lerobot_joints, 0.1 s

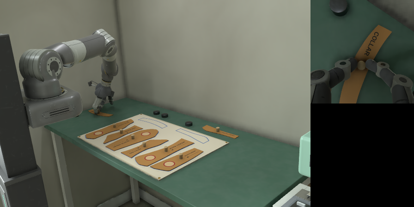R joints -25 83 41 55 -36 54 -4, 516 589 24, -21 37 -91, 81 58 4, 15, tips 0 -22 175, 30 122 159, 0 16 177, -30 122 160. Torso joints 865. Base. Camera -289 -1217 660, 53 79 -31, 81 -58 -8
{"j1.pos": -25.3, "j2.pos": 82.7, "j3.pos": 40.8, "j4.pos": 54.6, "j5.pos": -35.7, "j6.pos": 54.2, "j7.pos": -3.9, "grip.pos": 10, "thumb_x.pos": 0.0, "thumb_y.pos": -21.5, "thumb_z.pos": 175.4, "index_x.pos": 30.3, "index_y.pos": 122.3, "index_z.pos": 159.2, "middle_x.pos": 0.0, "middle_y.pos": 16.3, "middle_z.pos": 177.0, "ring_x.pos": -30.3, "ring_y.pos": 121.6, "ring_z.pos": 159.8, "t1.pos": 865.4, "forward.pos": 0.0, "left.pos": 0.0, "turn_left.pos": 0.0}

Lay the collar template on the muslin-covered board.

{"j1.pos": -25.3, "j2.pos": 82.7, "j3.pos": 40.9, "j4.pos": 54.6, "j5.pos": -35.7, "j6.pos": 54.2, "j7.pos": -3.9, "grip.pos": 0, "thumb_x.pos": 0.0, "thumb_y.pos": -15.2, "thumb_z.pos": 173.5, "index_x.pos": 30.3, "index_y.pos": 112.4, "index_z.pos": 167.2, "middle_x.pos": 0.0, "middle_y.pos": 6.7, "middle_z.pos": 174.3, "ring_x.pos": -30.3, "ring_y.pos": 112.6, "ring_z.pos": 166.8, "t1.pos": 865.4, "forward.pos": 0.0, "left.pos": 0.0, "turn_left.pos": 0.0}
